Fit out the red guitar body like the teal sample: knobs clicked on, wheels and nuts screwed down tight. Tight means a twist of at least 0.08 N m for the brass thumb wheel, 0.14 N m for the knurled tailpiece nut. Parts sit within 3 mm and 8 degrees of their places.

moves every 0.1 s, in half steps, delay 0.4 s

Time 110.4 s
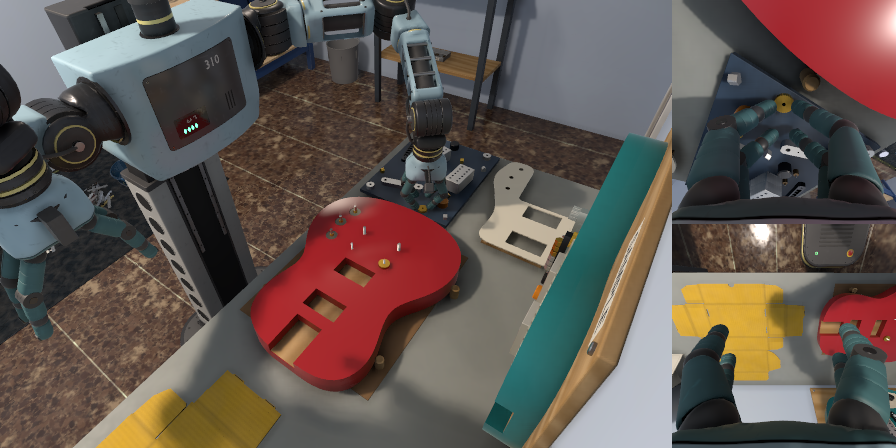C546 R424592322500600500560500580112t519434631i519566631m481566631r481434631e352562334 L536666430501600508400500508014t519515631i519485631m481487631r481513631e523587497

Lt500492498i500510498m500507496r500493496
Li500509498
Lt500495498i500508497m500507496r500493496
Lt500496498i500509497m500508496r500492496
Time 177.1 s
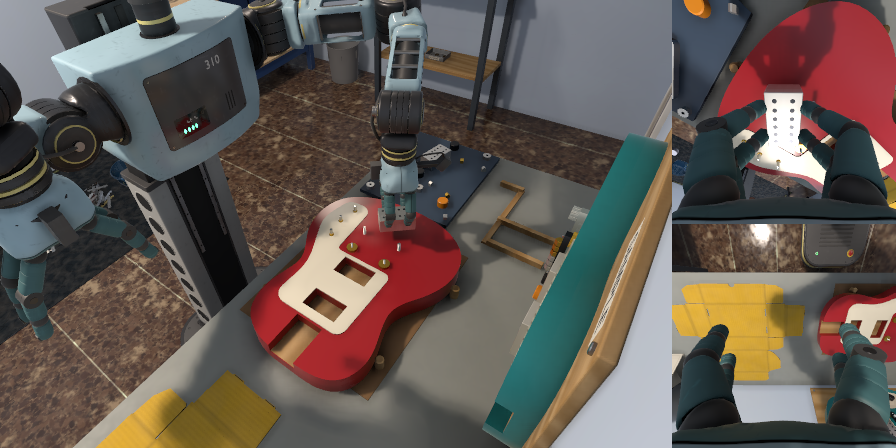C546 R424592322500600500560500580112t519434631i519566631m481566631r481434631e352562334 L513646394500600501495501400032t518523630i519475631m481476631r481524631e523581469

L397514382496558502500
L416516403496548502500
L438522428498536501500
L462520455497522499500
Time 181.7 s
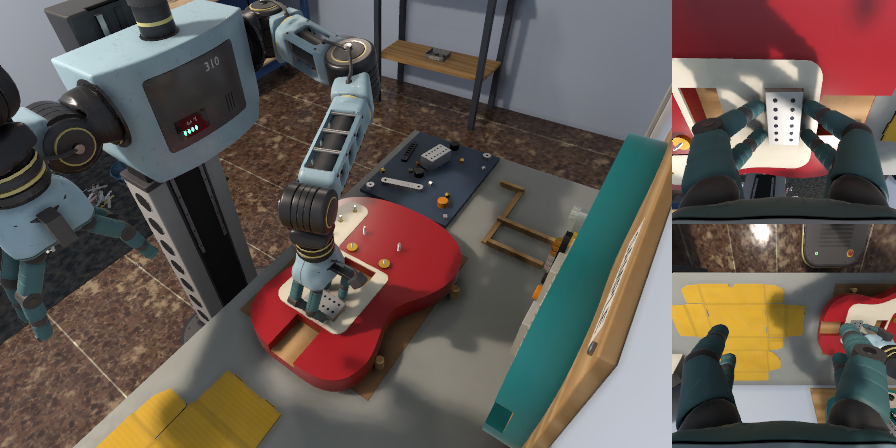C546 R424592322500600500560500580112t519434631i519566631m481566631r481434631e352562334 L483657358500600500439500421043t518529631i519470631m481470631r481529631e500589431

L503472512500496500500i500502500r500498500
L513460527500492500500
L529458555500482500500
L550462590500470500500
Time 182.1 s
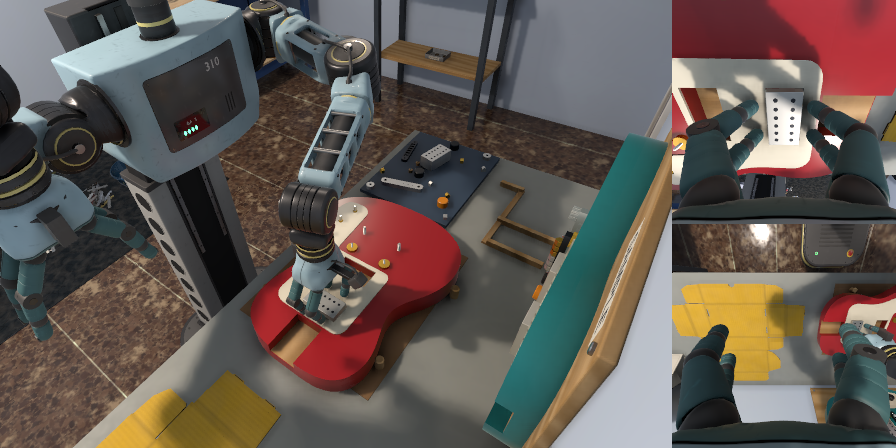C546 R424592322500600500560500580112t519434631i519566631m481566631r481434631e352562334 L483657358500600500439500421050t518532631i519465631m481468631r481535631e500589431

L567470619500460500500r500499500
L580478640500452500500
L584484651501450502500
L586490655501448502500
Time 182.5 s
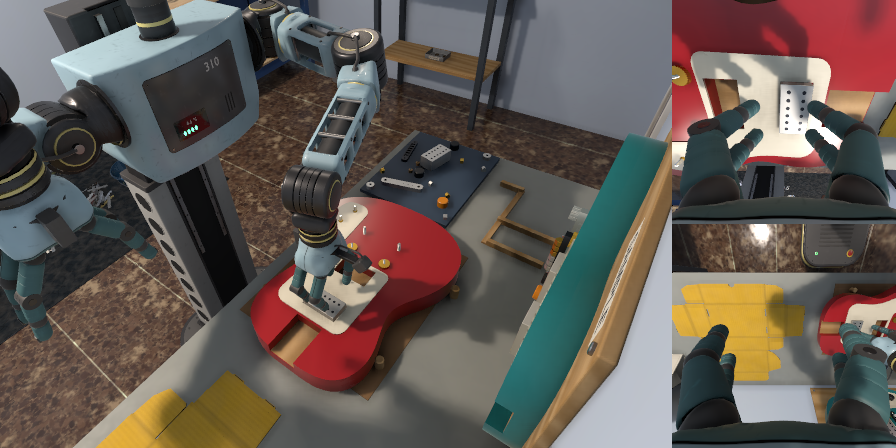C546 R423592322500600500560500580112t519434631i519566631m481566631r481434631e352562334 L486651364500600500445500416049t518532631i519467631m481468631r481533631e507585438

L587494657503448501500
L589496656503446501500
L589498656503446501500e517494662
L590500655503446501500e502498657
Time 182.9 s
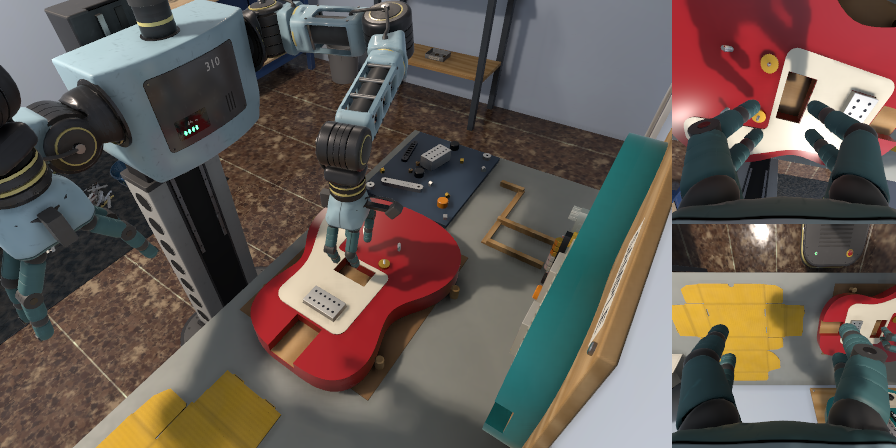C546 R424592322500600500560500580112t519434631i519566631m481566631r481434631e352562334 L500648386500600499469499405049t518532631i519467631m481468631r481533631e520581460

L590504655503448501500e488502659
L592506654503448501500
L592508654503448501500
L592510654503446501500
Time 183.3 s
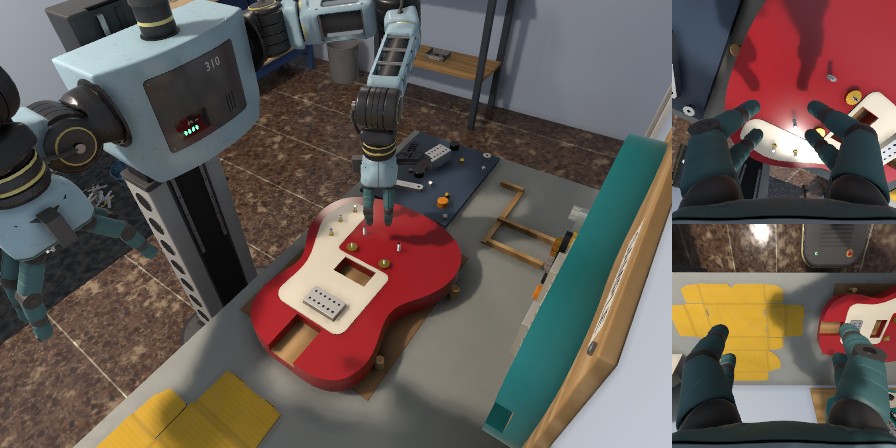C546 R424592322500600500560500580112t519434631i519566631m481566631r481434631e352562334 L512648407500600499494499400048t518532631i519467631m481468631r481533631e524581479

L593512656502446499500
L593516656504448498500
L588520650504450498500
L584524639504454498500
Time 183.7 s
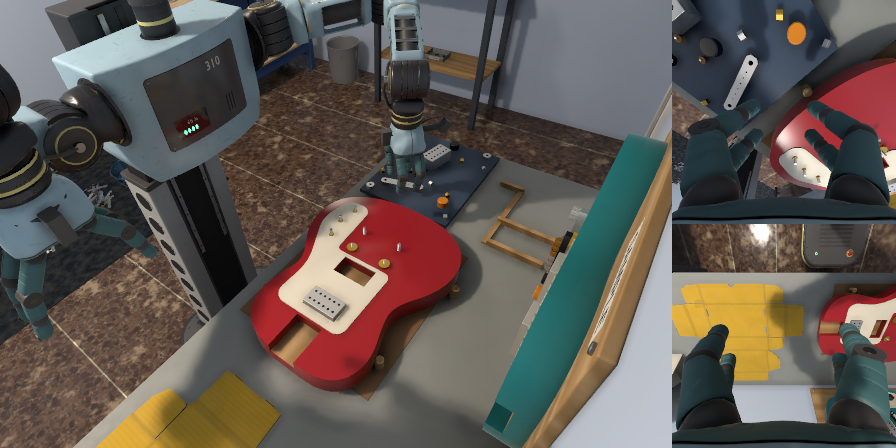C546 R424592322500600500560500580112t519434631i519566631m481566631r481434631e352562334 L528649434499600499526499403048t518532631i519467631m481468631r481533631e519583510

L569528614502462499500
L551530585502472499500
L531526554502482499500
L517516530
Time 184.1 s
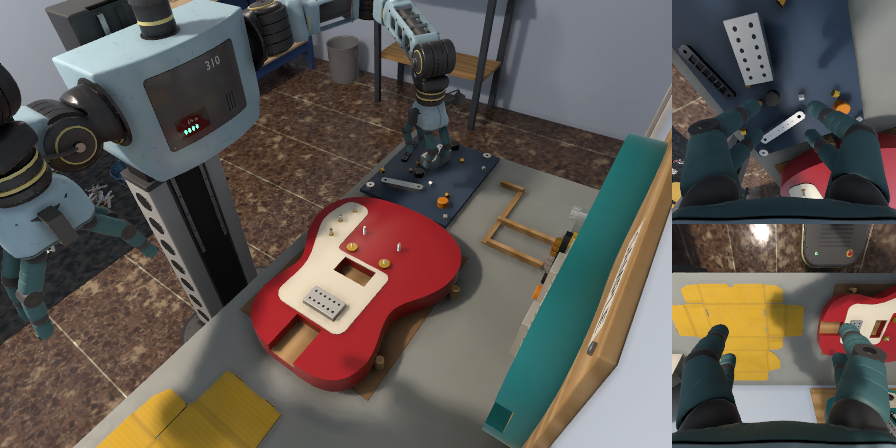C546 R424592322500600500560500580112t519434631i519566631m481566631r481434631e352562334 L541651455500600499549499413048t518532631i519467631m481468631r481533631e512585523

hold
hold
hold
hold
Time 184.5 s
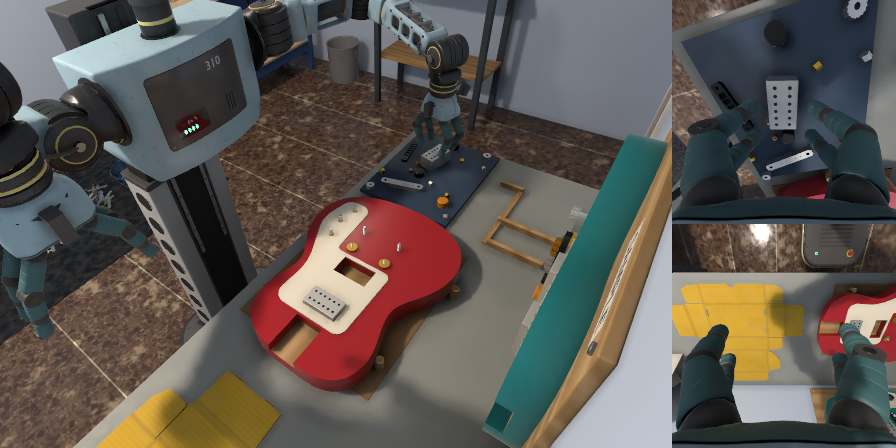C546 R424592322500600500560500580112t519434631i519566631m481566631r481434631e352562334 L549655468499600499562500421048t518532631i519467631m481468631r481533631e507587530

hold
hold
L497500499
L497500497
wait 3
L498498501
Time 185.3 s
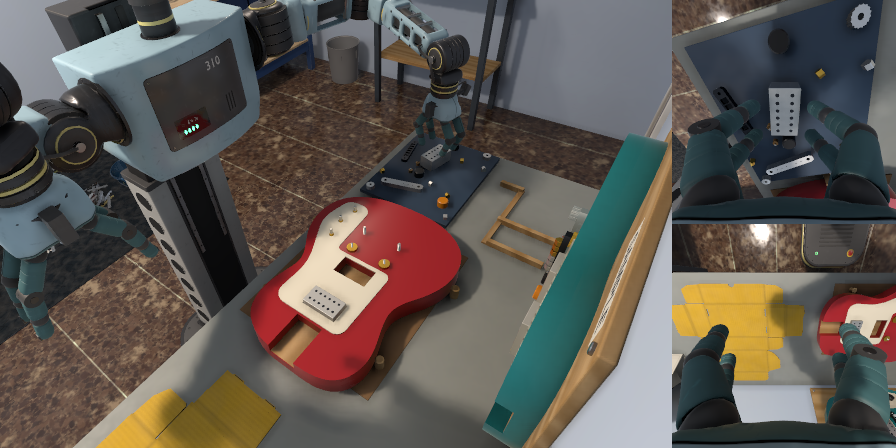C546 R424592322500600500560500580112t519434631i519566631m481566631r481434631e352562334 L550656469500600500562500422048t518532631i519467631m481468631r481533631e506588530

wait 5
L498510501t500502500i500499500m500498500r500501500
L498522501
L498530501
L498532501i500499500r500501500
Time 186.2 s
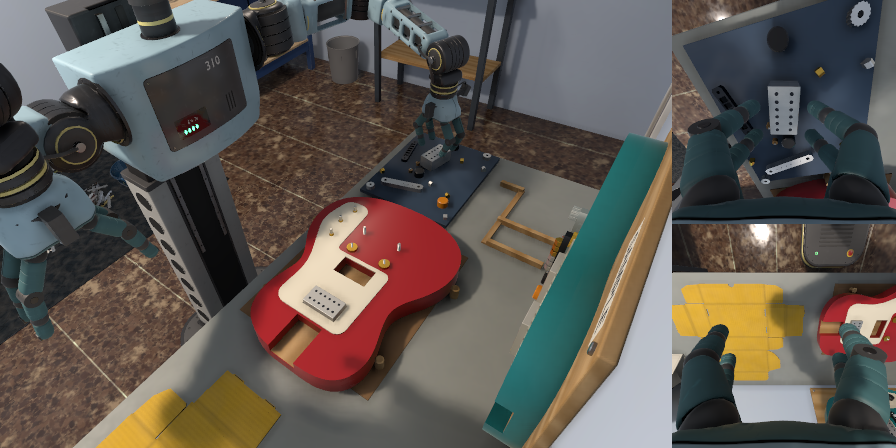C546 R424592322500600500560500580112t519434631i519566631m481566631r481434631e352562334 L550656468500600500562500422048t518532631i519467631m481468631r481533631e507588530

L498524501
hold
L498504501
hold
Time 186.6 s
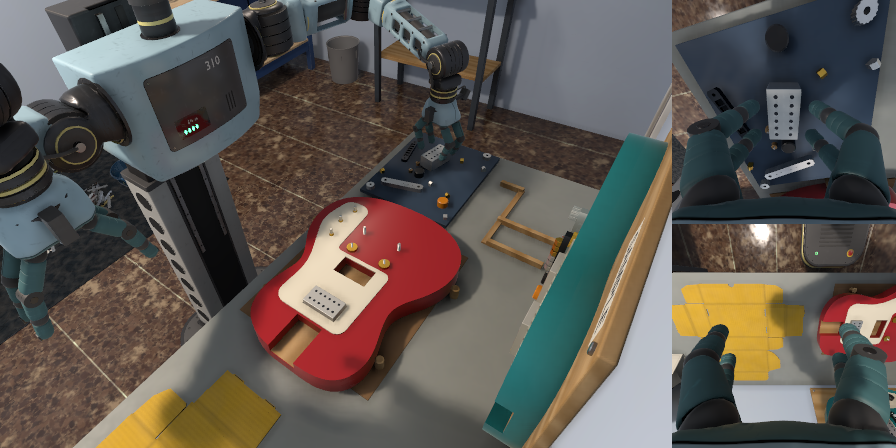C546 R424592322500600500560500580112t519434631i519566631m481566631r481434631e352562334 L550659468500600500562500422051t518534631i519467631m481466631r481533631e507588530

hold
Lt500495500i500505500m500505500r500495500
hold
Lt500495500i500505500m500505500r500495500
Lt500495500i500505500m500505500r500495500
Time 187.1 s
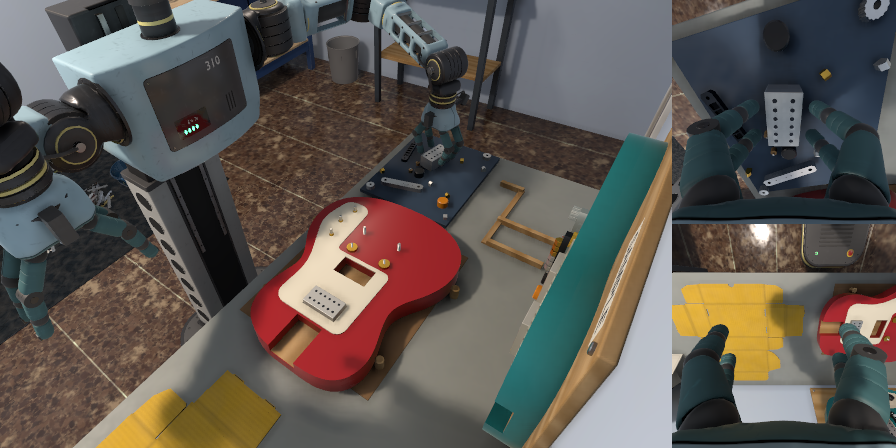C546 R424592322500600500560500580112t519434631i519566631m481566631r481434631e352562334 L550662468500600500562500422051t518534631i519466631m481466631r481534631e507588529

Lt500496500i500505500m500505500r500495500
Lt500496500i500505500m500505500r500495500
Lt500496500i500505500m500505500r500495500
Li500506499m500506499r500495499
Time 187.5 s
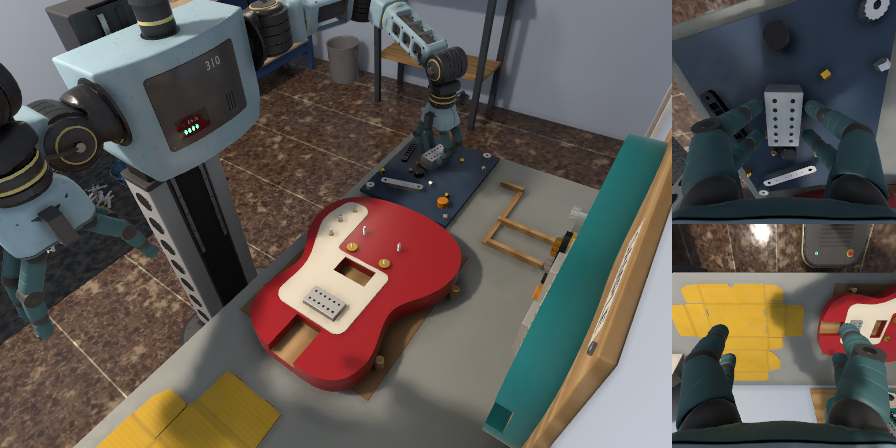C546 R424592322500600500560500580112t519434631i519566631m481566631r481434631e352562334 L550662468500600500562500422041t518529631i519471631m481471631r481529631e507588529

Lt500489496i500518494m500518494r500482494
Lt500481493i500529488m500529488r500471488
L498494501t500479492i500532486m500532486r500468486
L498484501t500480493
L494470496500502500500
L488454486500506500500
L472444460500516500500
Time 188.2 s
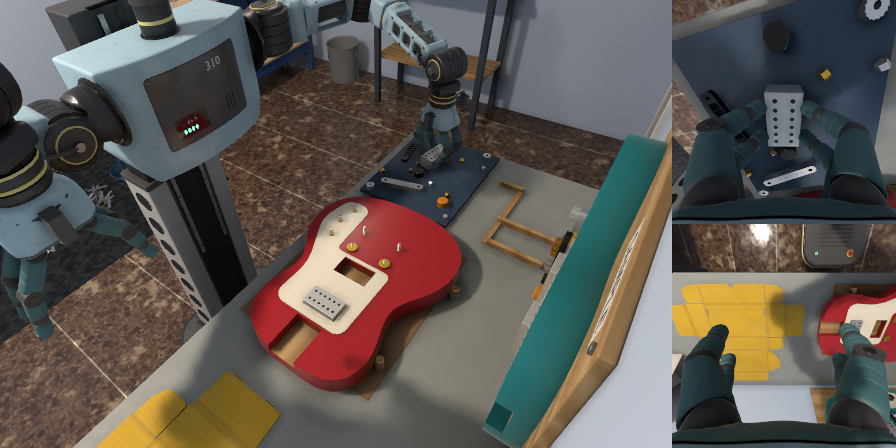C546 R424592322500600500560500580112t519434631i519566631m481566631r481434631e352562334 L550662468500600500562500422032t518523630i519476631m481476631r481524631e507588529

L453440424500530500500
Re500500500 L436448392500544500500e539478449
L423456372500552500500
L416464361500556500500
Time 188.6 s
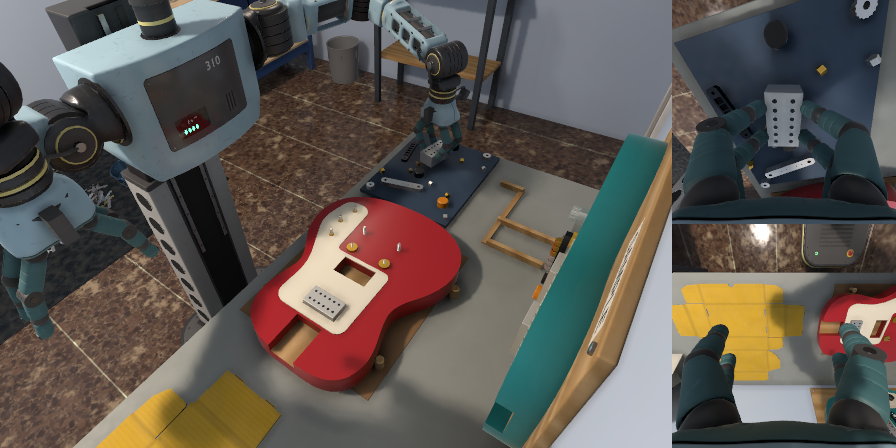C546 R424592322500600500560500580112t519434631i519566631m481566631r481434631e352562334 L548656466500600500560500420032t518523630i519476631m481476631r481524631e507588530

L413470359500558500500
L412476357498560501500
L412482355498562501500e546474371
L412486355498562501500
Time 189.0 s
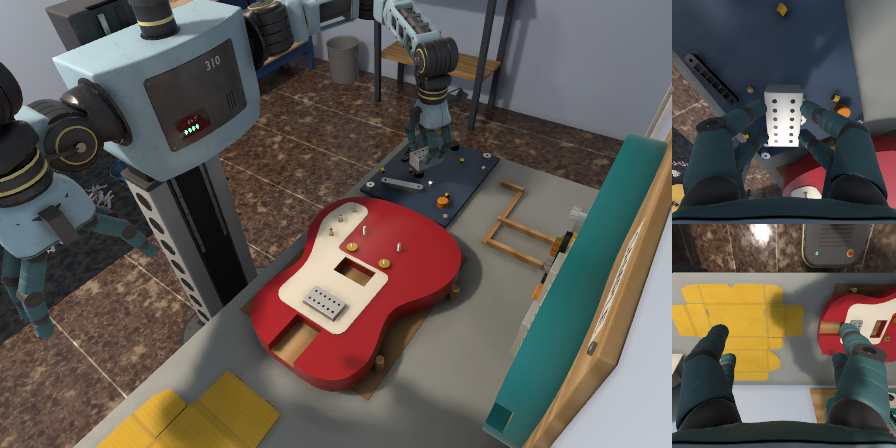C546 R424592322500600500560500580112t519434631i519566631m481566631r481434631e352562334 L538649448500600500538500407032t518523630i519476631m481476631r481524631e514584520

L413488354498562501500
L413492354498560501500
L413494354498560501500
L415498353498560501500
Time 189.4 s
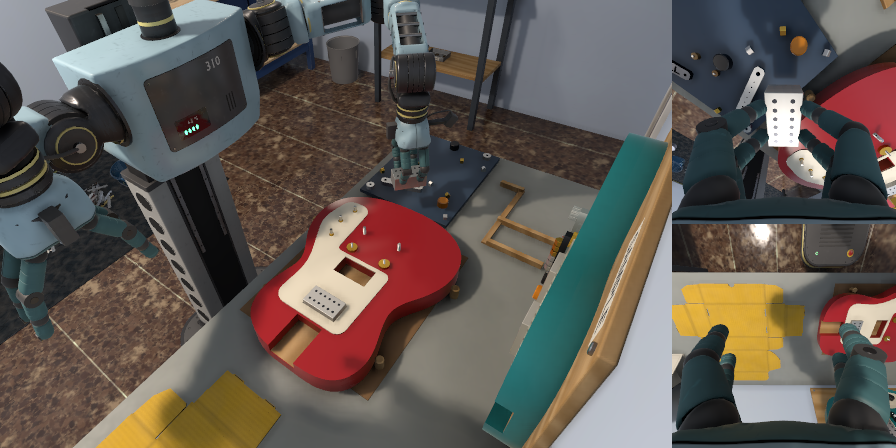C546 R424592322500600500560500580112t519434631i519566631m481566631r481434631e352562334 L524646425501600501505501400032t518523630i519476631m481476631r481524631e522581500

L415502353498560501500
L420508360496558502500
L427516372496554502500
L443524398496542502500
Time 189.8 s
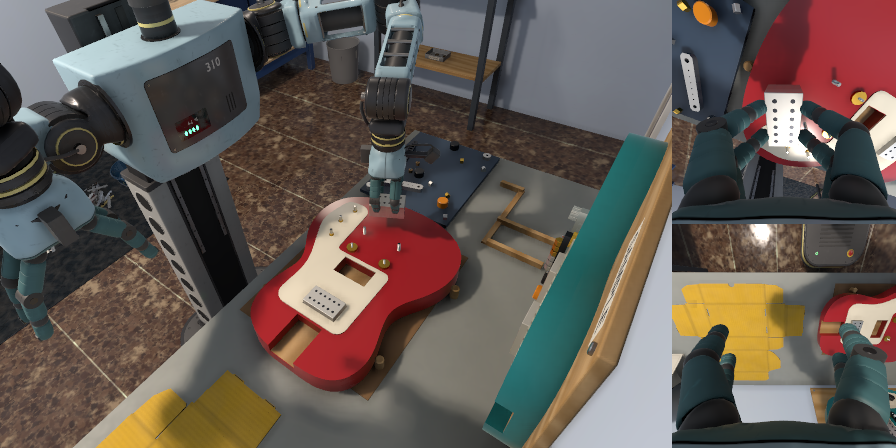C546 R424592322500600500560500580112t519434631i519566631m481566631r481434631e352562334 L513645404501600501477501403032t518523630i519476631m481476631r481524631e524579482

L461530432498528501500
L478528464498516501500
L492520486
hold
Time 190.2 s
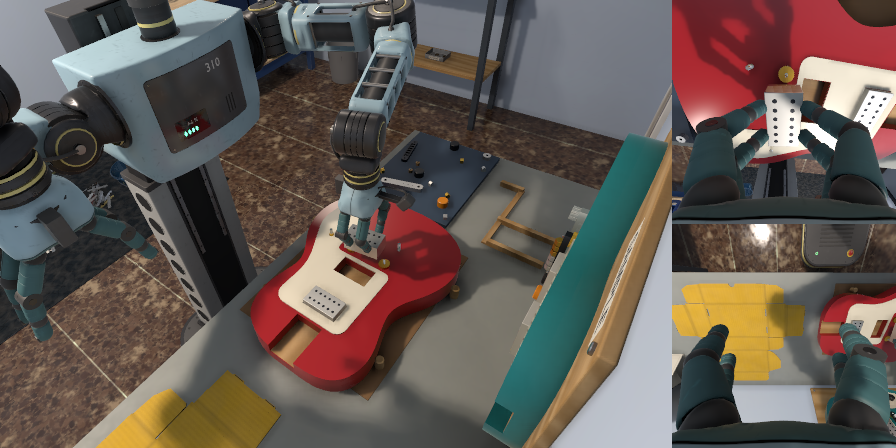C546 R424592322500600500560500580112t519434631i519566631m481566631r481434631e352562334 L500647380500600501445501416032t518523630i519476631m481476631r481524631e517582454

hold
hold
L499498503
hold
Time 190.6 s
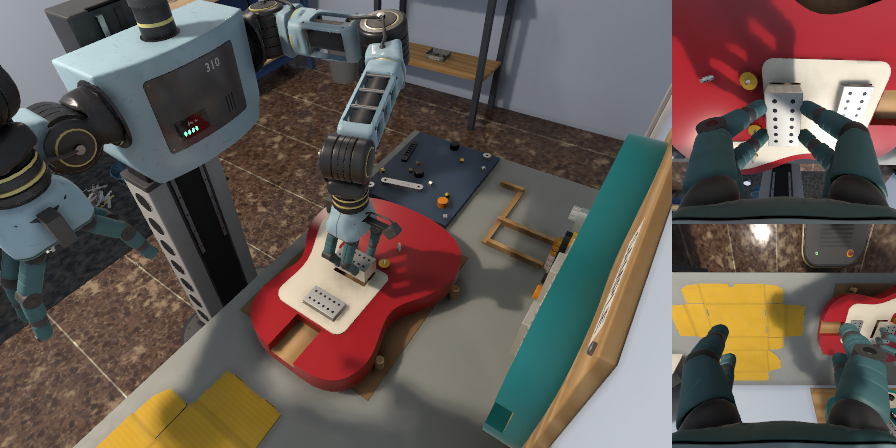C546 R424592322500600500560500580112t519434631i519566631m481566631r481434631e352562334 L497650375500600501440501420032t518523630i519476631m481476631r481524631e515584449

hold
hold
hold
L500498504
hold
hold
L502498504
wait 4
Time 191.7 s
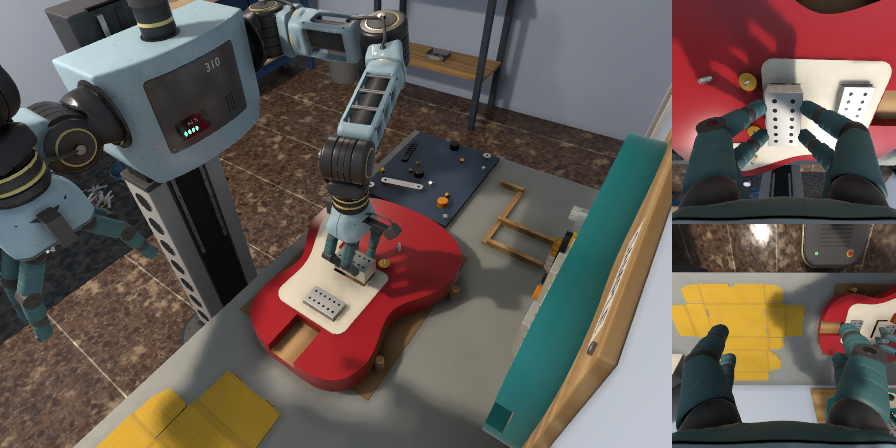C546 R424592322500600500560500580112t519434631i519566631m481566631r481434631e352562334 L497651376500600500440500420032t518523630i519476631m481476631r481524631e515584449

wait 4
L498498505
L496502506
L496504506
L497506503
L499508503
L499508503
L499508503
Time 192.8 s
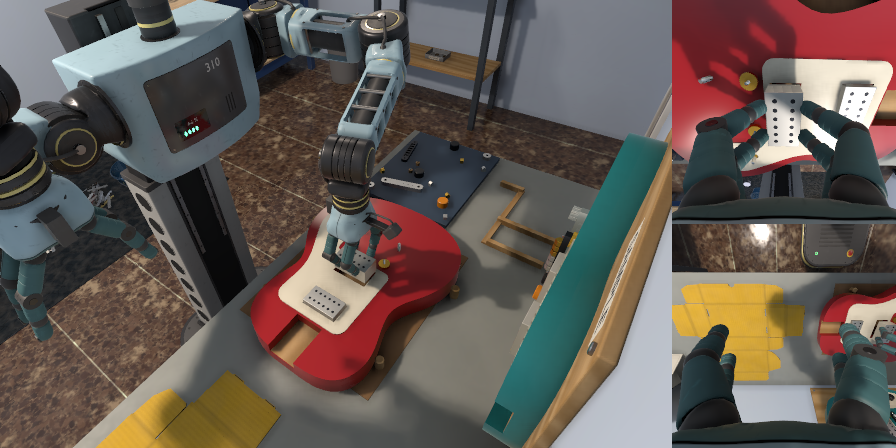C546 R424592322500600500560500580112t519434631i519566631m481566631r481434631e352562334 L497651376500600500440500420032t518523630i519476631m481476631r481524631e515584450

L499506503
L499504503
hold
hold
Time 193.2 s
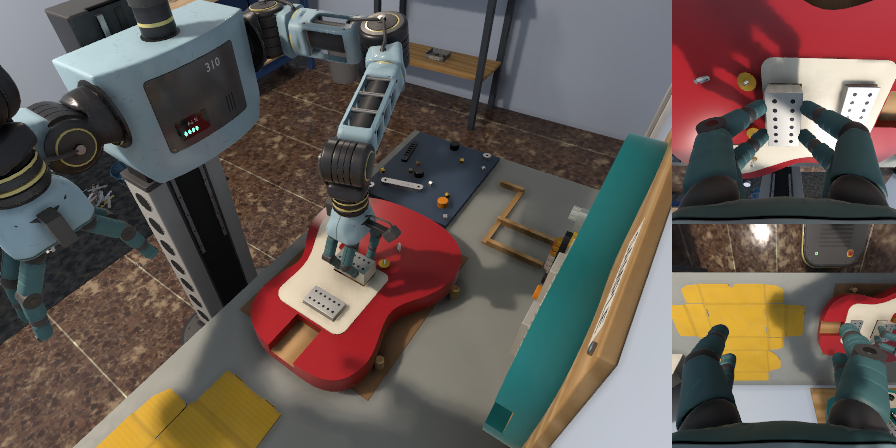C546 R424592322500600500560500580112t519434631i519566631m481566631r481434631e352562334 L497653376500600500440500420032t518523630i519476631m481476631r481524631e515585449

hold
L502508504e498500496
L502516504e498504494
L500522504e498508496
L500522504e497506497
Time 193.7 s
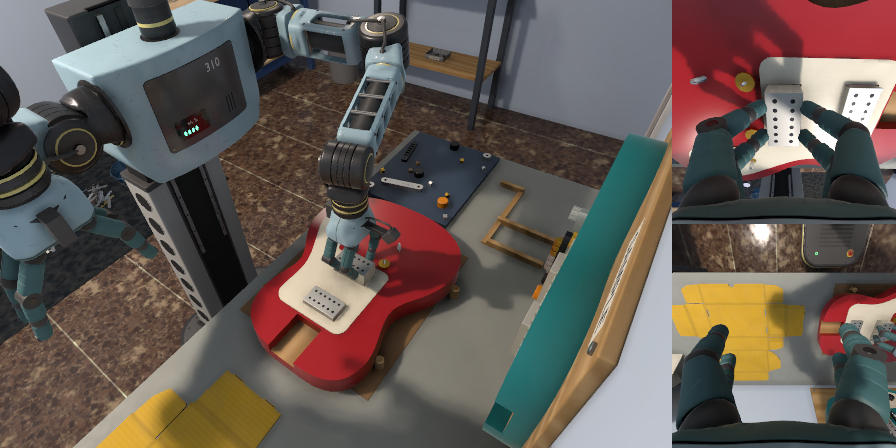C546 R424592322500600500560500580112t519434631i519566631m481566631r481434631e352562334 L497653376500600500440500420032t518523630i519476631m481476631r481524631e515585449

Le498506496
hold
hold
hold
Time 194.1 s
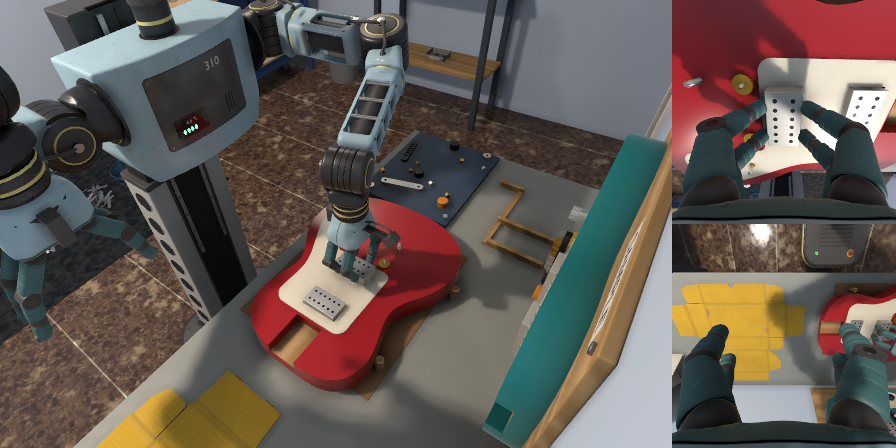C546 R424592322500600500560500580112t519434631i519566631m481566631r481434631e352562334 L497656376500600500439500420032t518524630i519476631m481476631r481524631e515586449

L502500504t500486495i500525490m500524490r500476491
Lt500495499i500509498m500509498r500492498
Lt500501500i500499500m500499500r500501500
Lt500503500i500497500m500497500r500503500
Lt500504500i500495500m500495500r500504500
Lt500506500i500493500m500493500r500506500
Li500495500m500495500r500506500
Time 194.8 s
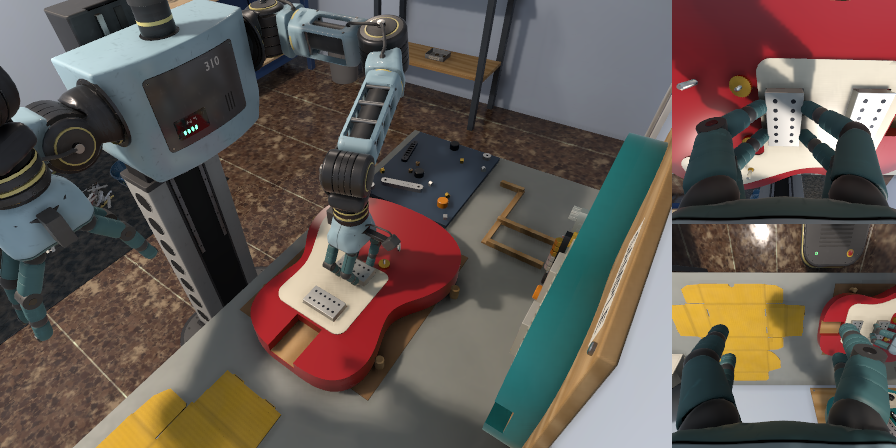C546 R424592322500600500560500580112t519434631i519566631m481566631r481434631e352562334 L497657376500600500439500420033t518525630i519476631m481475631r481525631e515587449

Lr500504500
Lr500501500
L499488503
L500478504
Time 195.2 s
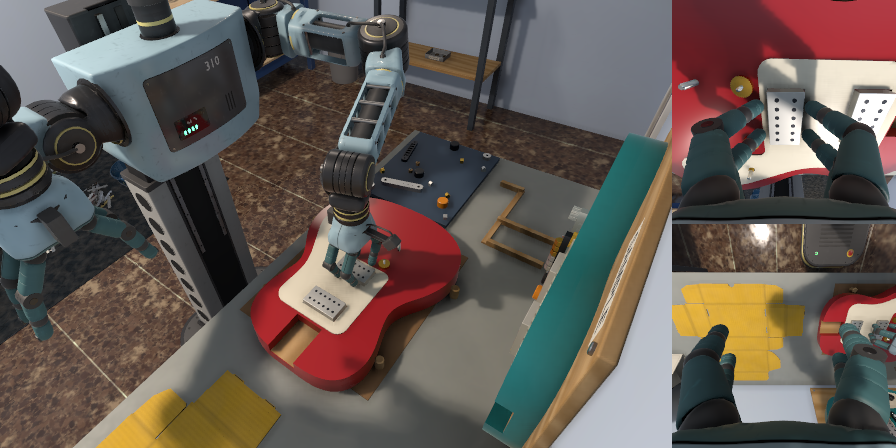C546 R424592322500600500560500580112t519434631i519566631m481566631r481434631e352562334 L497657376500600500440500420046t518531631i519469631m481469631r481531631e515587449

L507462521
L516454543500496500500
L533456584500492500500
L551466622500488500500
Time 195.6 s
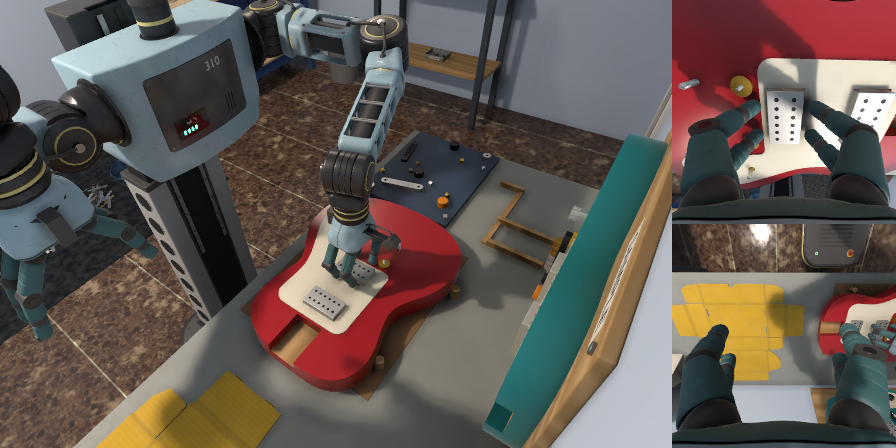C546 R424592322500600500560500580112t519434631i519566631m481566631r481434631e352562334 L497656376500600500440500420048t518532630i519468631m481468631r481532631e515586449

L561482652500486500500
L567492667500484500500
L568504673500482500500
L570510674503482501500e500502678
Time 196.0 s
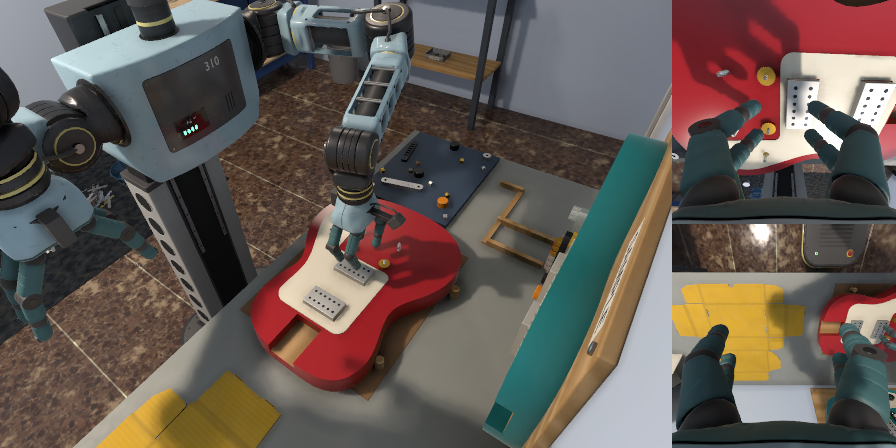C546 R424592322500600500560500580112t519434631i519566631m481566631r481434631e352562334 L501650386500600500442500418048t518532630i519468631m481468631r481532631e520582460

L570518674503482501500e481508674
L569526671503482501500e465512671
L562538660503484501500
L555544642503486501500
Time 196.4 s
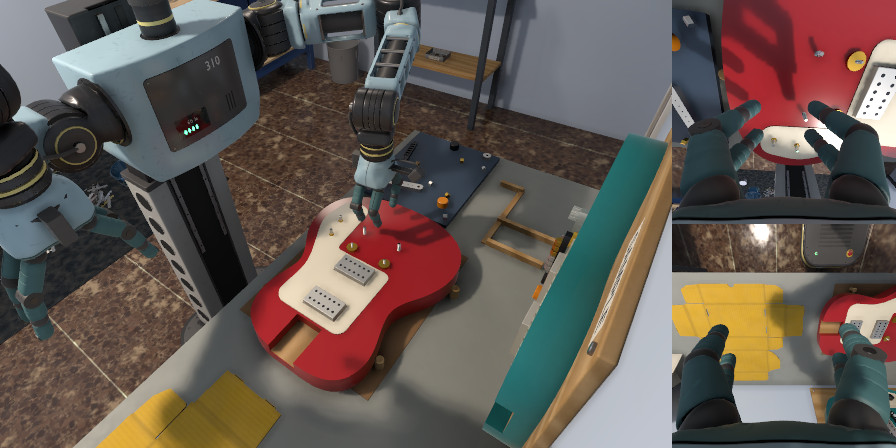C546 R424592322500600500560500580112t519434631i519566631m481566631r481434631e352562334 L512649412501600498450499414048t518532630i519468631m481468631r481532631e524582488

L540548607503490501500
L525546572502494499500
L513534538
L505520517502498499500
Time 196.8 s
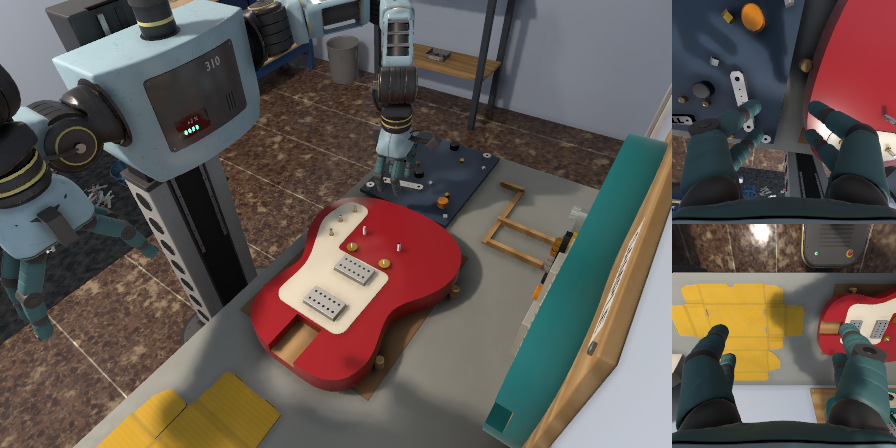C546 R424592322500600500560500580112t519434631i519566631m481566631r481434631e352562334 L522653435500600499457499410048t518532630i519468631m481468631r481532631e520583508

hold
hold
hold
hold
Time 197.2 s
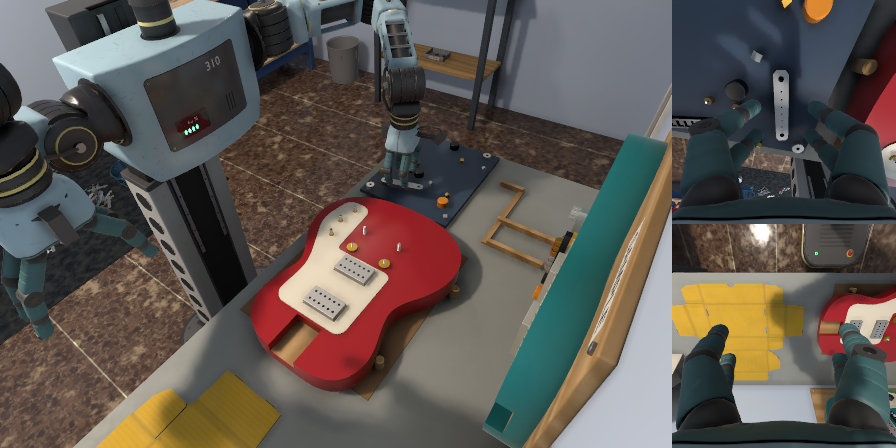C546 R424592322500600500560500580112t519434631i519566631m481566631r481434631e352562334 L526660446500600499460499408048t518532630i519468631m481468631r481532631e514587520

hold
hold
L497500499
hold
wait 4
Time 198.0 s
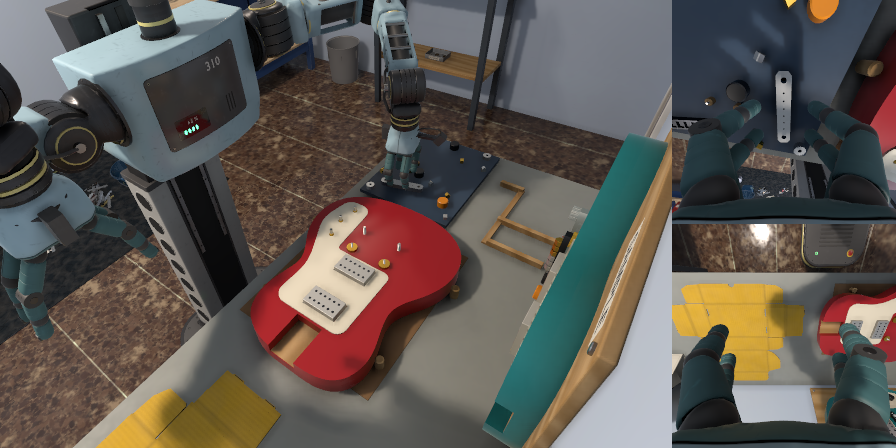C546 R424592322500600500560500580112t519434631i519566631m481566631r481434631e352562334 L526661446500600500461500408048t518532630i519468631m481468631r481532631e514587520

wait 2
L499510503t500496500i500505500m500505500r500495500
L499520503500498500500
L499530503t500495500i500505500m500505500r500495500
L499532503t500496500i500505500m500505500r500495500
L501524502t500496500i500505500m500505500r500495500
Lt500498500i500501500m500501500r500499500
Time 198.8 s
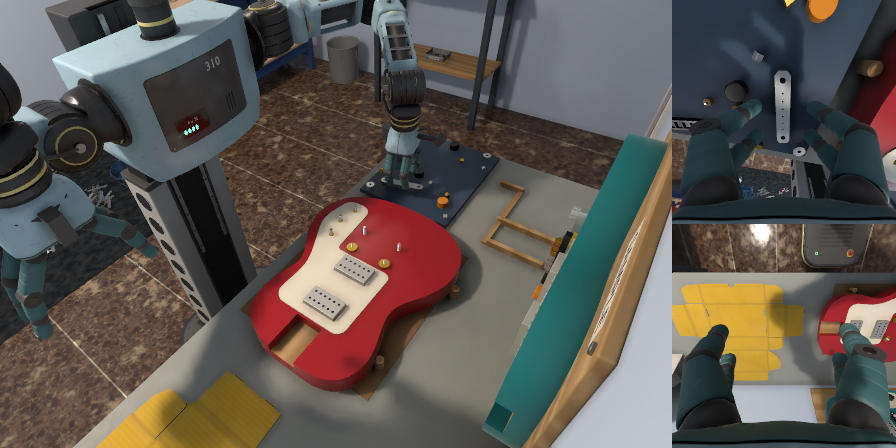C546 R424592322500600500560500580112t519434631i519566631m481566631r481434631e352562334 L526662446500600500461500408042t518530631i519471631m481471631r481529631e515587520

Lt500495499i500508498m500508498r500492498
Lt500498500i500501500m500501500r500499500
Lt500493499i500512497m500512497r500488497
Lt500501501i500499501m500499501r500501501
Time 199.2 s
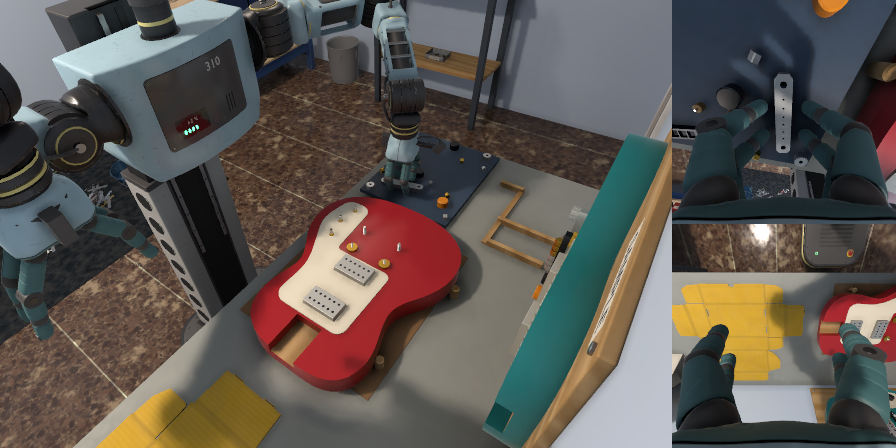C546 R424592322500600500560500580112t519434631i519566631m481566631r481434631e352562334 L526666446500600500461500408033t518525631i519476631m481476631r481524631e515588519

Lt500497501i500503501m500503501r500497501
Lt500497501i500502501m500502501r500498501
hold
Lt500495500i500504500m500504500r500496500
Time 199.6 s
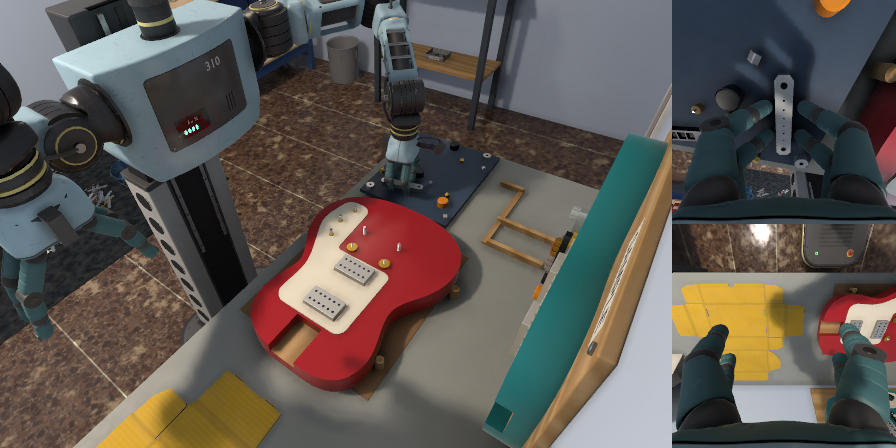C546 R424592322500600500560500580112t519434631i519566631m481566631r481434631e352562334 L526666446500600500461500408022t518520630i519482630m481482630r481518630e515588519

Lt500495500i500504500m500504500r500496500
Lt500497500i500501500m500499500r500501500
Lt500495498i500508497m500508497r500492497
Lt500490495i500518492m500518492r500483492
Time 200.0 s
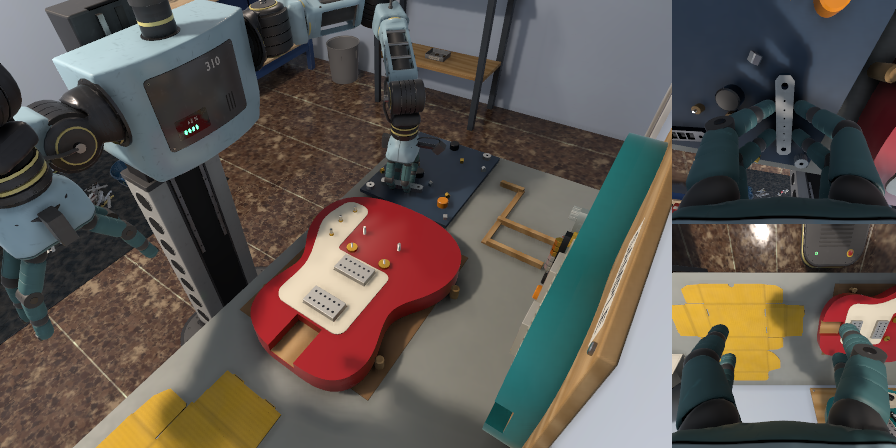C546 R424592322500600500560500580112t519434631i519566631m481566631r481434631e352562334 L526666446500600500461500408017t518517631i519484631m481484631r481516631e515588519

Lt500485493i500524488m500524488r500476489
Lm500523489
L499494503
L499484503r500478490
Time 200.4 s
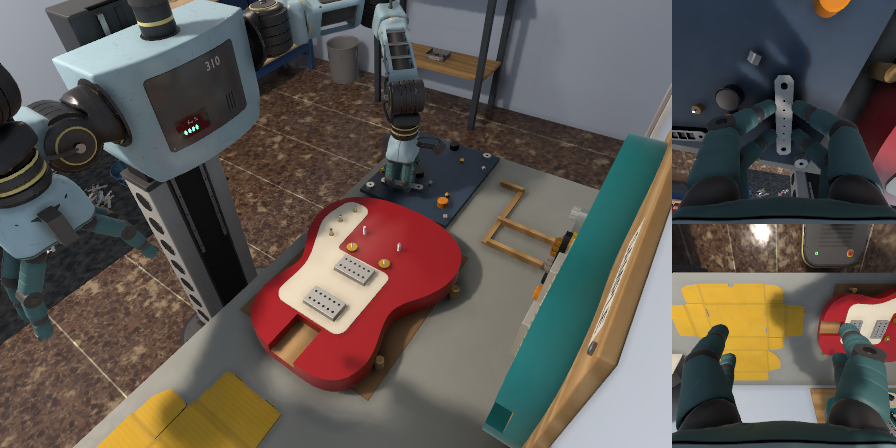C546 R424592322500600500560500580112t519434631i519566631m481566631r481434631e352562334 L526666446500600500461500408013t518515631i519485631m481485631r481515630e515588519

L497466499
L495444493
L489428468502504499500
L477420429502510499500
L465426389502516499500e546464401
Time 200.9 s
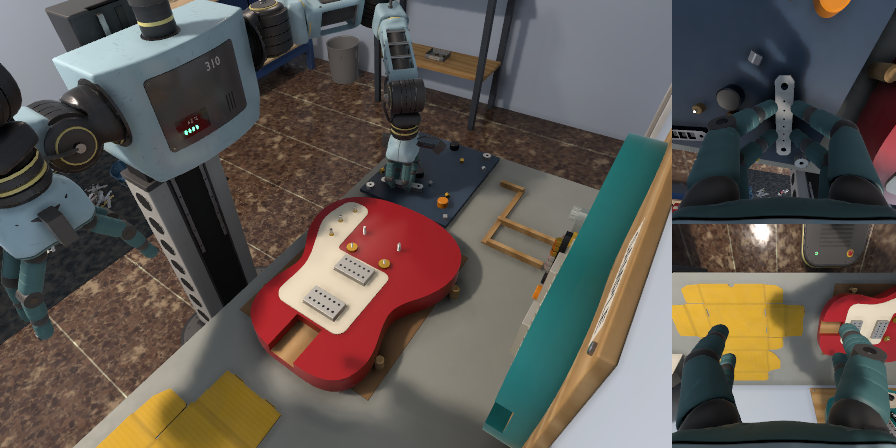C546 R424592322500600500560500580112t519434631i519566631m481566631r481434631e352562334 L526666446500600500461500408012t518514630i519486630m481486630r481514630e515588519

L457438360500520500500
L450454343500522500500
L447468336498524501500
L447484340498522501500
